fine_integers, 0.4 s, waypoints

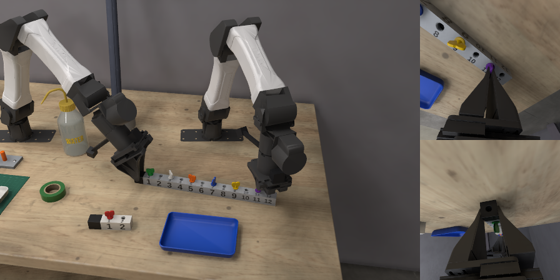R 279 92 20, 16 59 -79, -97 25 0, 25. L 359 409 46, 0 1 -100, -28 96 1, 2. Camera 1117 256 710, -82 3 -57, 3 100 1
27934,9223,1962,-15737,20344,5311,2467,35885,40925,4581,-4487,31039,129,246

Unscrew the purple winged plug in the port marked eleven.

27924,9201,1963,-15798,20380,5324,1434,35741,41077,4596,-17490,25996,-14,0
